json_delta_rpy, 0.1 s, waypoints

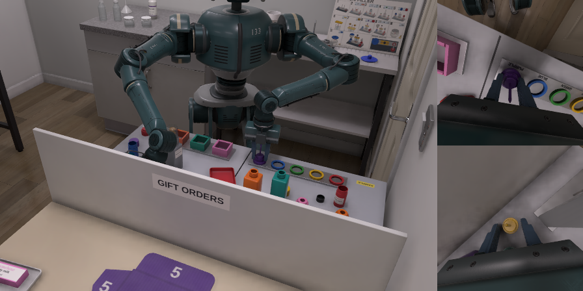R 640 -371 26, 26 -44 -86, -86 -51 0, 45. L 434 41 29, 0 0 -100, 33 94 0, 31. Base. Camera 1495 -242 795, -82 11 -56, 11 99 3

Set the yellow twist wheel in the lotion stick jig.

{"right": {"position": {"x": 0.1, "y": 0.2, "z": 0.2}, "grip": 0.21}, "left": {"position": {"x": 0.0, "y": 0.3, "z": -1.8}, "grip": 0.21}, "base": {"forward": 0.0, "left": 0.1, "turn_left": 0.0}}
